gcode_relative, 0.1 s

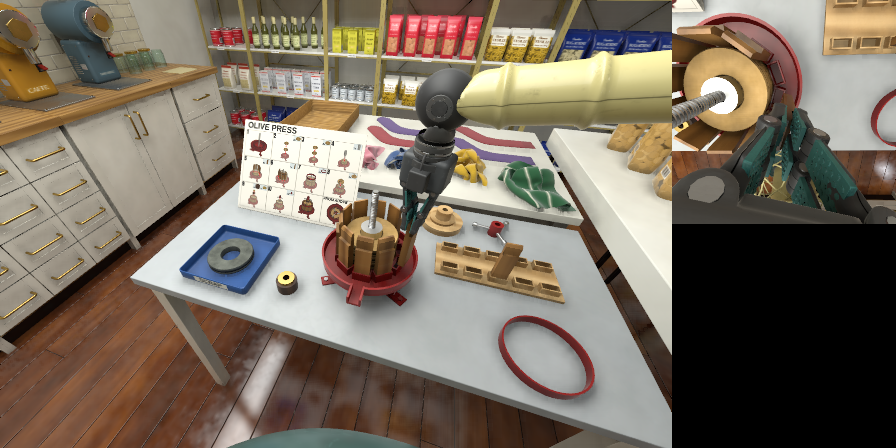R 595 -60 996, 0 2 -100, -43 -90 -2, 8. Head 11 40. Camera 134 15 1352, 75 14 -64, 19 -98 0

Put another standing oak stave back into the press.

G91 G1 X1.5 Y4.0 Z-1.5 A0.0 B0.0 C0.0 S0.0
